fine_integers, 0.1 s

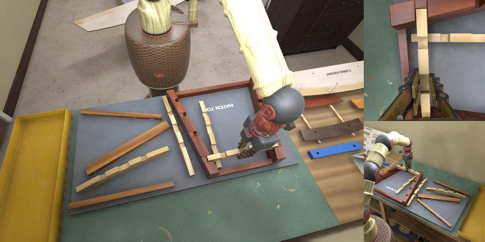R 722 328 89, -1 0 -100, -98 -18 1, 18. Base. Camera 942 99 684, -51 2 -86, 4 100 1
72151,32753,8881,24094,-20095,-73,1770,0,0,0

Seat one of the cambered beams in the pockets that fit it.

72235,32774,8881,24111,-20089,-60,3638,-2,4,-1
